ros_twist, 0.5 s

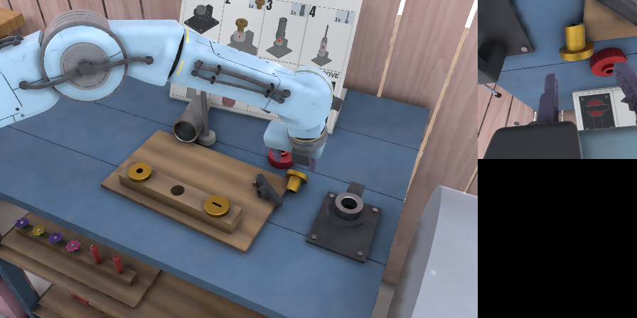R 795 -107 883, 25 11 -96, -59 81 -5, 59. Camera 385 -581 1483, 34 63 -69, 87 -48 -1

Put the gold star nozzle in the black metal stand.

twist: {linear: {x: 0.023, y: 0.012, z: -0.096}, angular: {x: 0.01, y: 0.00, z: -0.03}}
gripper: {position: 0.019}
